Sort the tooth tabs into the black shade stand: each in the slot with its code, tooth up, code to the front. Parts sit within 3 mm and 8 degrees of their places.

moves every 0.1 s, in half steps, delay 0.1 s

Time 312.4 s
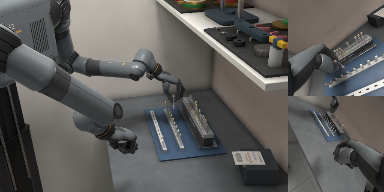C526 R475662471500600500579500562000t536577595i530610621m506541565r487537559e423548408 L524664576507600501402507480007t524458623i524444624m506424625r485424621e412625600

L546500589
L553500579
L555500552
L555502528
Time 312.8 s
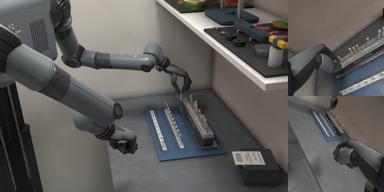C526 R475662471500600500579500562000t536577595i530610621m506541565r487537559e423548408 L535664598507600501402507480007t524458623i524444624m506424625r485424621e419621606

L547514509
L533524504
L516524501
L504518501
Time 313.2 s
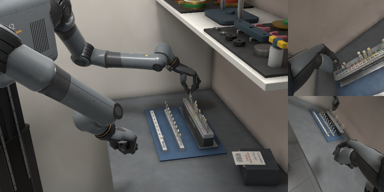C526 R475662471500600500579500562000t536577595i530610621m506541565r487537559e423548408 L545667602507600501402507480007t524458623i524444624m506424625r485424621e428620605

L498510500
Le499496506
hold
hold
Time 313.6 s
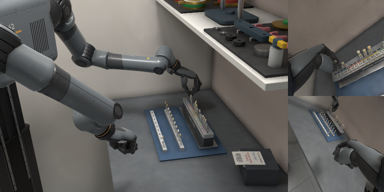C526 R475662471500600500579500562000t536577595i530610621m506541565r487537559e423548408 L546670602507600501402508480007t524458623i524444624m506424625r485424621e429620605

hold
L500504500
L498508502
L498510502
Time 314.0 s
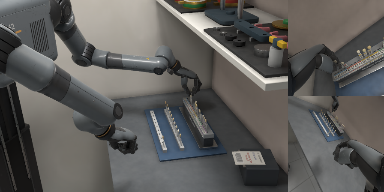C526 R475662471500600500579500562000t536577595i530610621m506541565r487537559e423548408 L546671602508600501402508480007t524458623i524444624m506424625r485424621e429620605

L498512500
L500512500
L500500500
hold
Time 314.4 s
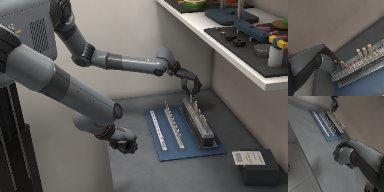C526 R475662471500600500579500562000t536577595i530610621m506541565r487537559e423548408 L546672602508600501402508480007t524458623i524444624m506424625r485424621e429621604

hold
hold
hold
hold
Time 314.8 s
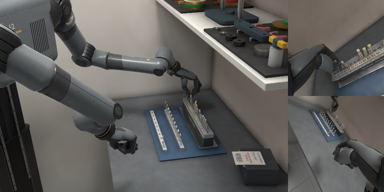C526 R475662471500600500579500562000t536577595i530610621m506541565r487537559e423548408 L546672602508600501402508480007t524458623i524444624m506424625r485424621e429621605

L500498500
L502492500500502502500
L502486500
L502488500
